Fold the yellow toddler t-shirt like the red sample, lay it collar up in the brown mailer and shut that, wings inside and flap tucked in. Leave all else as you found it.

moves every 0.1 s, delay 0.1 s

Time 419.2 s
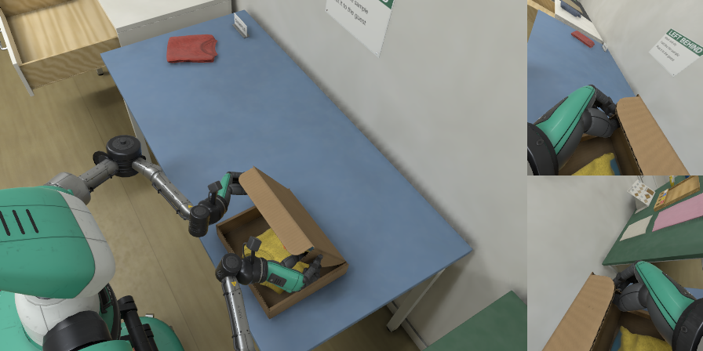C552 R538741375570531564565508425000t516542624i523556627m504554626r488552622l472549609e497734282 L502742435590531530534492406000t515460623i523445626m504446625r487448620l472451609e408735453

Ri497477490m501493497
R497502503500498500500 L502501495i496516493
R495504503501498499500i496480491 L500502494501502498500t496482492i493514494e499506499
R493507502502498497500i499477489e497511498 L498505493502502497500e498512498
R491510500503498496500e495516496 L496507492503502495500i495518492e495518497
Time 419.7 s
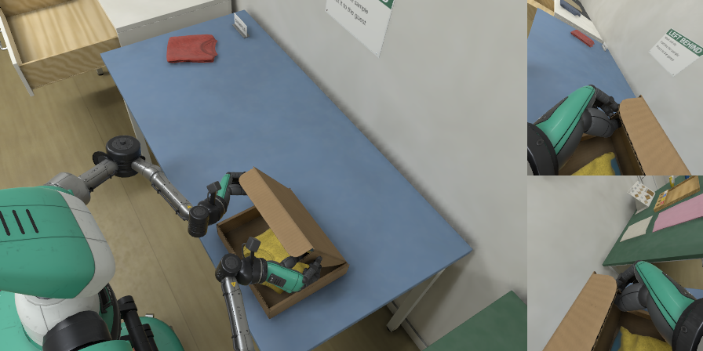C552 R538742374571530564565507425000t515542624i519556627m504555626r488551622l472549609e497734282 L502742435591530530534492406000t516460624i525445626m504447625r487448620l472451609e408736453

R490512499504498495500e493519494 L495509491504502494500e493523496
R489513499504497493500e491523494 L494511491505502493500e491526494
R489515499504497493500e487529493 L494513490505502492500t498482492i494516493e489529493
R489516499505498493500i500478490m500493496e484533494 L494513490505502492500e488530491
R489516499505498493500e482534494 L494513491505502492500i493517493e486530489
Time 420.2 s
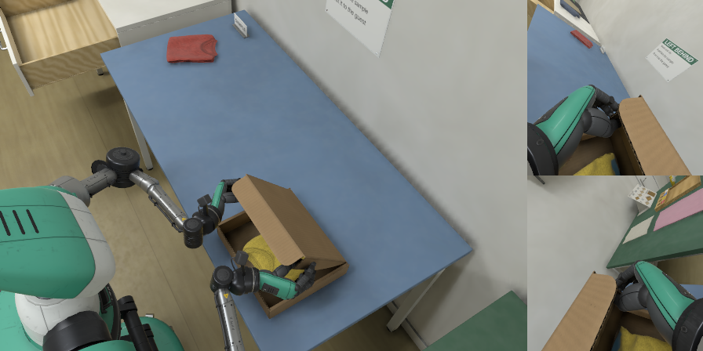C552 R534746372573518566566505425000t515542624i520556626m505555626r488551621l472549609e493745279 L499747433593518532533494406000t516460623i526445626m504447625r487448620l472451609e404747451

R489516499505498492500e479535494 L494514491505502492500i494520491e485531488
R490516499505498492500i500477490m500493497e476536494 L494514492505502491500t499483493e483531486
R491517499506498492500e471537495 L495515492505502491500e481533482
R491516499505498493500e467537495 L495514492505502492500e480533479
R492515500504498493500i498480492e465535497 L496513492505502493500e480532477
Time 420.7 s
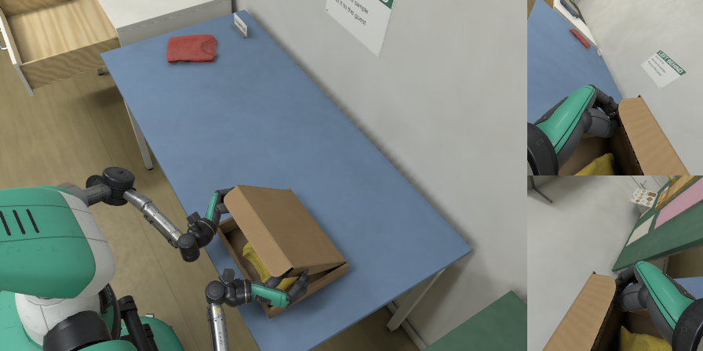C552 R530752370574502567567502426000t516542624i521556627m504554625r488551621l472549609e482762276 L495753431595502532533497405000t515460623i525445626m504447625r487448620l472451609e396762445

R493513500503499494500e466531499 L497511493504502494500e481528477
R494511501503498495500e470524500 L498509494503502495500e484523479
R495508502502498496500t495520491i492483493e477517501 L499506494503502497500t500483493i495519492e488516483
Re486510501 L500503495e494509490
R496503503i493482492
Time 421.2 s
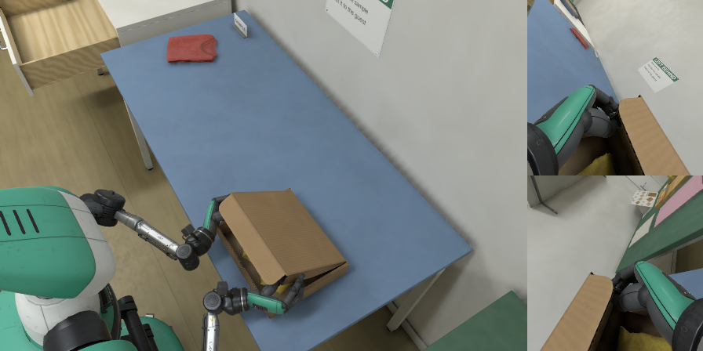C552 R528758369574491567567500426000t517541624i525556627m504554625r488551622l472549609e466776275 L492758429594491532532500405000t517460624i527445626m504447625r487448620l472451609e387776434

Rt497519492i497477490 Li492519491
R498502504
Ri494480491
Rt499519491i498477489 Lt500482492i494521490
hold
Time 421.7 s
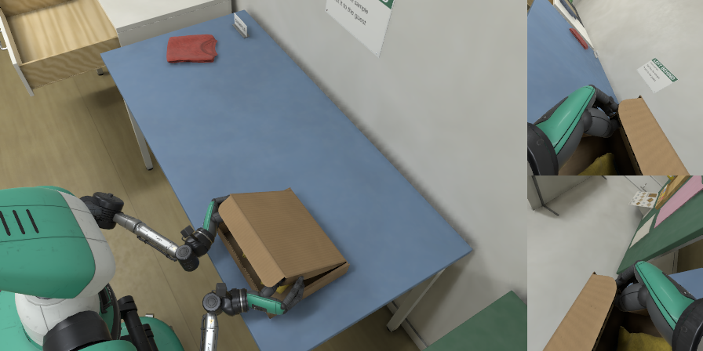C552 R528758369574491567567499426000t515541624i523555627m504554625r488551622l472549609e465776275 L492758429594491532532500405000t516460624i524446626m504447625r487448620l472451609e387776434

Ri495480491
Ri497478490
hold
Rt499511496i497488495m500497499r500498499
R498502502t500501500i501499500m500499500r500499500 L501499498
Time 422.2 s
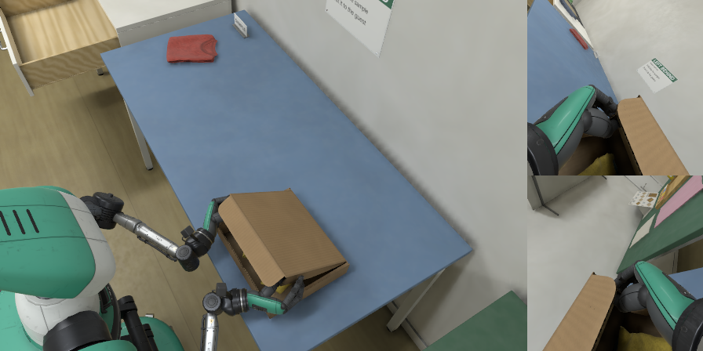C552 R528758369574491567567499426000t515541624i521555626m504554625r488551621l472549609e465776275 L492758429594491532532500405000t516460623i523445626m504447625r487448620l472451609e387776434

R499502500t500499500i501501500m500501500r500501500l500501500 L500500499t502483493
R500501499t500498500i501501500m500502500r500502500l500502500 L500500500500501500500
R501501498t500498499i501501499m500502499r500503500l500503500 L499500501
R502501498t500497500i501501499m500502499r500503500l500504500 L499499502
R502501498t500492500i500511500m500507499r500507499l500509500e496502498 L498499502t503481492i497518491e495501500
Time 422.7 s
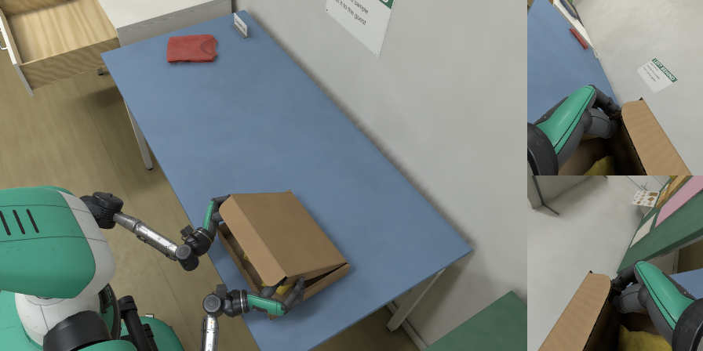C552 R528758368573491568568499427004t515538624i523558627m504557625r487555622l472551609e465776273 L492758430594491532532500405000t515461624i522448625m504448625r487448620l472451609e386775434

R501500498t500488501i499511499m501510499r500513500l500517500 L498499502e495502499
R501500498t500491500i499508499m501510500r500512499l500514500
Ri499502499m500505501r500510499l500510500 L499500501
Rt500498500r500503500
Ri499499500r500499500
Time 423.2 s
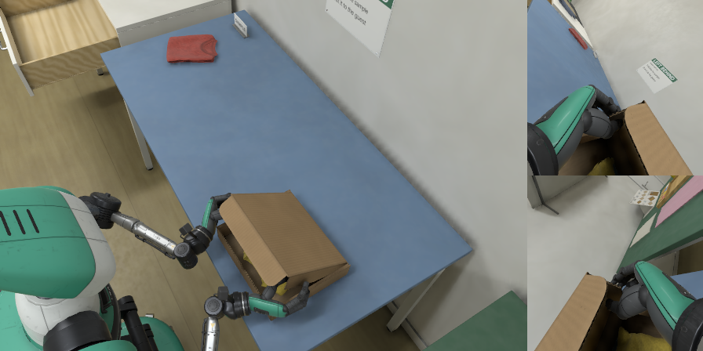C552 R529758367573491568568499427026t515527624i522568625m504568625r487569621l472568609e464776273 L491758431595491531531501405000t515462624i522450625m504448625r487447620l472451609e384776434

Rr500498501 Lt503479492i497515493
R496500498 L500500500
R489500493e487506495
R483500489e481508491
R481499487e483505489
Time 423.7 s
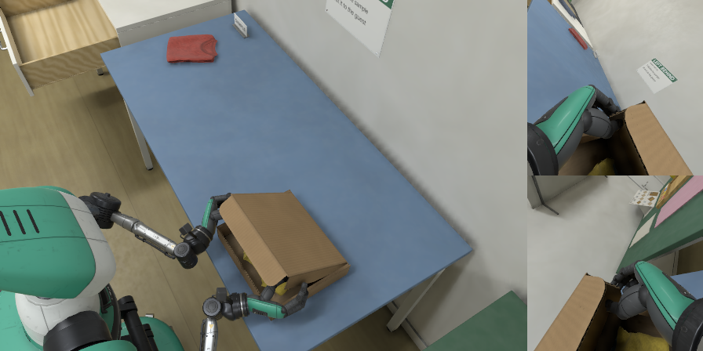C552 R526758366573491568568499427026t515526624i521567625m504568626r487568622l472569609e460778271 L491758431595491531531501405000t515463624i522450625m504448624r487447620l472451609e384776434

R482499487e490500487
R483500487e492497486
R483501486e493496485
R485501484e491495483
R489502486e491497486 Lt504478491i498514493r501502499
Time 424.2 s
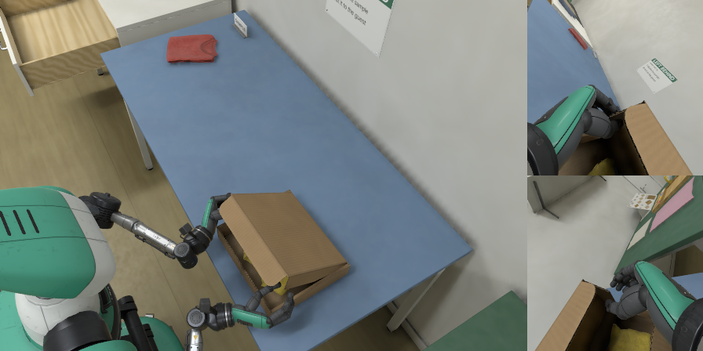C552 R518758360573491568568499427026t515526624i521567625m504568626r487568622l472569609e456777265 L491758431595491531531501405000t515463624i522450625m504448624r487447620l472451609e384776434

R494500492e494498493
Re498500499
hold
hold
hold
R504500493t500498500i500502500m500502500r500502500l500503500e496498494
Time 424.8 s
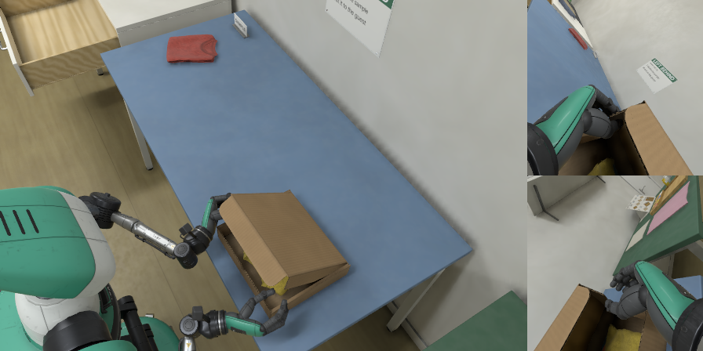C552 R515759356573491568568499427026t515526624i521567625m504568626r487568622l472569609e454776261 L491758431595491531531501405000t515463624i521450625m504448624r488447620l472451609e384776434

R509500485499500500500t500492500i500508500m500508500r500508500l500509500e491496486
R515498477498499501500t500487500i500513500m500513500r500511500l501511500e487492478
R519496473496498501500t500485500i500515500m500514500r500514500l501511500e487488474 Li499513494m500506497r500501500
R522493476491496501500i500510500e493482472
R524490481487494501500l500504500e500478474
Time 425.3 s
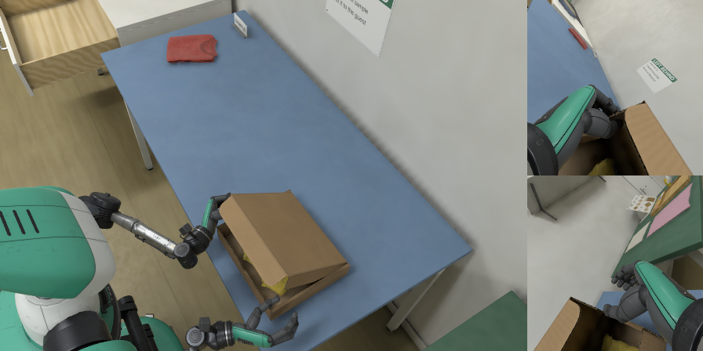C552 R520758348572494570570497428050t515515624i521579626m504580626r487579622l473580609e449773253 L491758431595491531531501405000t515463624i522450625m504448624r488447620l472451609e384776434

R525485488485492502500l500504500e504479479 Li496515493r500502499
R525483493484492502500e506483484
R522482498484491502500l500502500e511483489
R517482501485491501500 Lt505478491i499512494m501507496
R512482503485492501500
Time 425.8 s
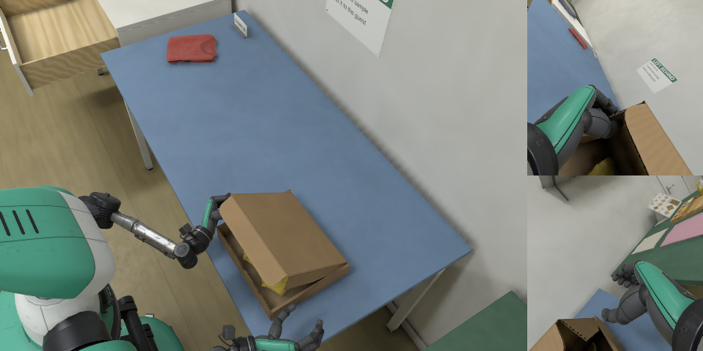C552 R532751343560517578580482443060t515509624i521584626m504584626r487585622l473587609e454761242 L491758431595491531531501405000t515463624i519450625m504448625r488448620l472451609e384776434

R508482505484492502500 Li501511495
R506482507484492502500 Li503510496m500506497
R504481508484491502500
R503481509484491502500 Lt503478491i500512495
R501482510484491502500 Li499513494
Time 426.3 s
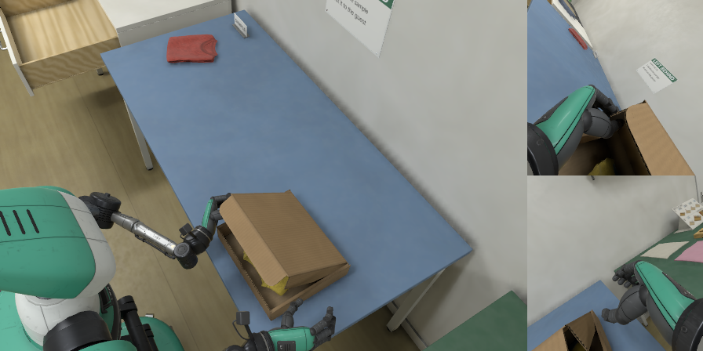C552 R535744346549538579587472460060t515509624i521584626m504584626r487585622l473587609e464746238 L491758431595491531531501405000t517463624i521450625m504448625r488448620l472451609e384776434

R500483511484491502500
R499484512485491502500
R498486512485491501500 Li496513494
R497488513484491501500 Li495514493
R495490514484491502500
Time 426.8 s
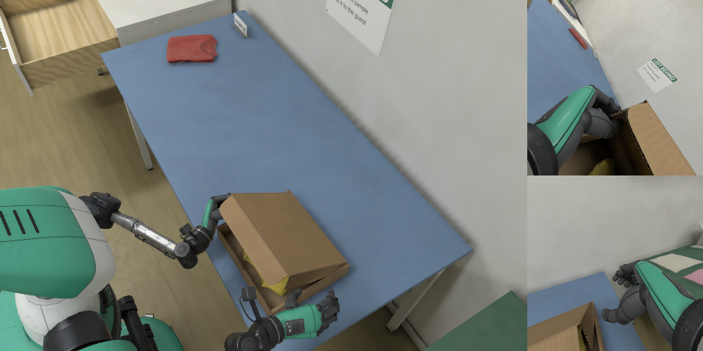C552 R535737351536560572593467482060t515509624i521584626m504584626r487585622l473587609e472737241 L491758431595491531531501405000t517463624i523451625m504449624r488448620l472451609e384776434

R494491514484491502500 Li500511495
R492493516484491502500
R489493518485491501500
R486494521485491501500
R485494522484491501500
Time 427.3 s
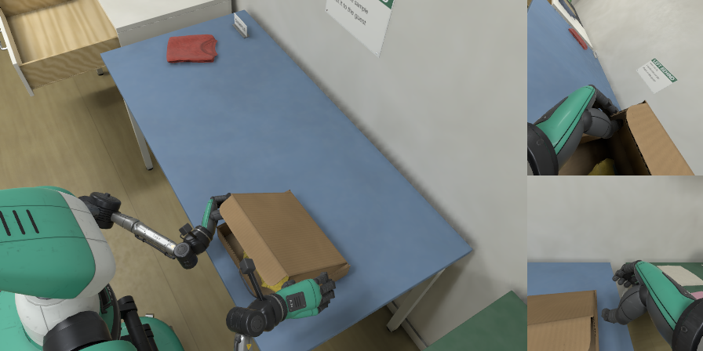C552 R530733358522581555595469508060t515509624i521584626m504584626r487585622l473587609e484740256 L491758431595491531531501405000t516463624i518450625m504449624r488448620l472451609e384776434

R484494524484491502500
R482495525484491502500e521492540 Lt502477491
R480496527484491501500e519486539
R480497528484491501500e517485541
R479498529485492501500e514487544
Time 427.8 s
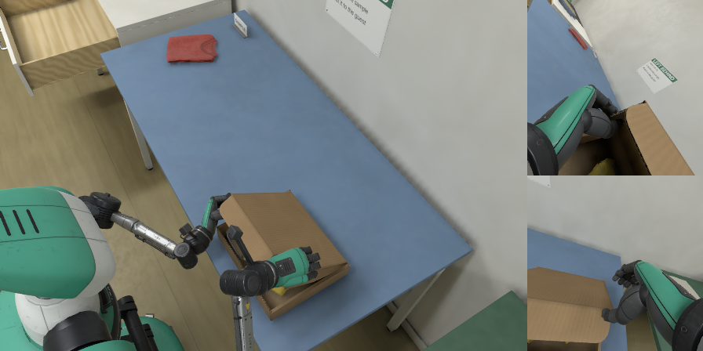C552 R522731369513593535593476528060t515509624i521584626m504584626r487585622l473587609e493737272 L491758431595491531531501405000t516463624i518450625m504448624r488448620l472451609e384776434

R478500531487493502500
R477502534489494501500
R476505536491495501500
R476508536492495500500
R477511533492495501500
